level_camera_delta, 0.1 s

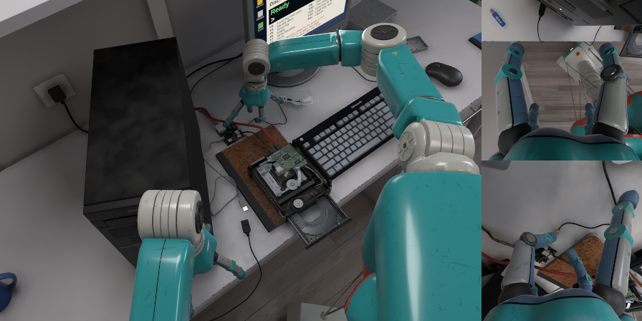R -22 889 720, -7 100 0, 48 3 -88, 25, tips 0 -19 123, 91 0 113, 0 19 123, -91 0 113. L -117 662 205, 0 100 0, 16 0 99, 126, tips 0 73 123, 73 0 123, 0 -73 123, -73 0 123. Camera 937, -6 84 53, 100 7 0

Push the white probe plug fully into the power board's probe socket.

R500509501500500500501t500499500i505500496m500500500r497500497
